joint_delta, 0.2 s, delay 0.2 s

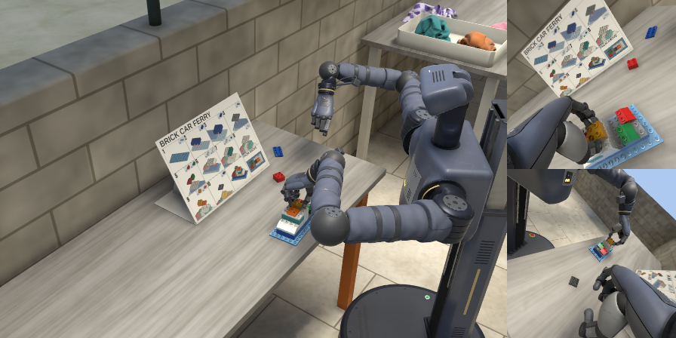R joints 100 95 -88 109 127 -87 -64, 358 -392 135, -1 0 -100, 14 99 0, 21, tips 16 21 106, 17 72 107, 7 44 74, -10 40 66, -22 39 59. L joints 99 23 -95 121 59 -75 79, 450 -29 93, 1 0 -100, -91 42 -1, 27, tips 14 -26 124, 25 -68 125, 6 -68 125, -10 -43 56, -22 -42 51. Torso joints 505. Base. Camera 472 1349 1177, 7 -82 -57, -100 -9 0

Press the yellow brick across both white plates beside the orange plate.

R430457444590469635475501t500499500i500500500m500500500r500500500l500501500 L536538524521554496471515t500511500i500490500m501490500r500500503l500500503 B500500500
